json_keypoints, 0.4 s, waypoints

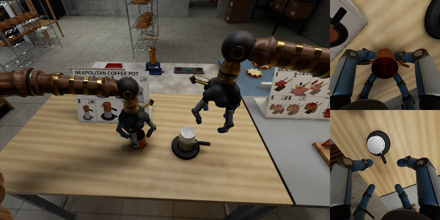R 538 -169 233, 0 1 -100, 32 -95 -1, 100, tips 0 -60 179, 60 0 179, 0 60 179, -60 0 179. L 549 162 74, 0 0 -100, 11 -99 0, 81, tips 0 50 179, 51 0 179, 0 -51 179, -51 0 179. Base. Camera 119 4 681, 71 4 -70, 5 -100 0
{"right": {"points": [537.9, -170.0, 353.4, 519.2, -112.3, 233.7, 557.0, -226.1, 233.0], "thumb": [0.0, -59.9, 178.7], "index": [59.8, -0.3, 179.0], "middle": [0.0, 59.7, 179.0], "ring": [-59.8, -0.3, 178.7]}, "left": {"points": [549.8, 161.7, 194.1, 554.9, 111.3, 74.0, 544.0, 212.1, 74.1], "thumb": [0.0, 50.3, 179.0], "index": [50.7, 0.0, 179.0], "middle": [0.0, -50.7, 179.0], "ring": [-50.7, 0.0, 179.0]}, "base": [0.0, 0.0, 0.000]}

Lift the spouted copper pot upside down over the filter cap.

{"right": {"points": [537.2, -170.2, 353.6, 518.4, -112.5, 234.0, 556.3, -226.4, 233.3], "thumb": [0.0, -59.4, 178.6], "index": [59.4, -0.3, 178.9], "middle": [0.0, 59.3, 178.9], "ring": [-59.4, -0.3, 178.6]}, "left": {"points": [549.0, 161.9, 190.9, 553.1, 123.5, 70.9, 544.7, 200.3, 70.8], "thumb": [0.0, 40.1, 177.3], "index": [39.2, 0.0, 176.3], "middle": [0.0, -38.8, 176.4], "ring": [-39.2, 0.0, 176.3]}, "base": [0.1, 0.1, 0.000]}
